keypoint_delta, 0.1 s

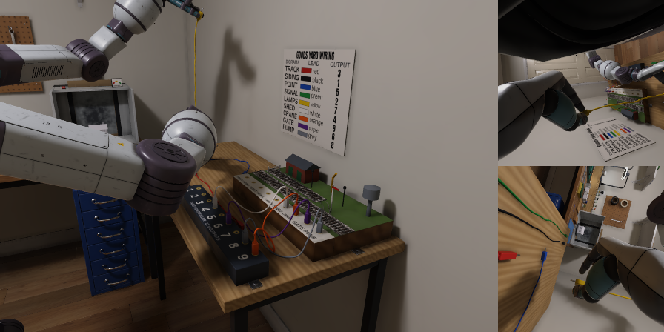R -214 309 1251, 30 36 88, -94 -4 34, 18, tips 22 31 153, 23 84 155, 8 55 93. L -182 -122 1257, 78 58 -21, 25 1 97, 0, tips 22 -45 153, 24 -71 156, 9 -56 78. Base. Camera 445, 0 33 94, 100 -1 0

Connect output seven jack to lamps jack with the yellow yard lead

R504498514506500498498500502t500500500i500500500m500499499 L499500501500500499499500499t502485495i503517494m500500500 B500500500
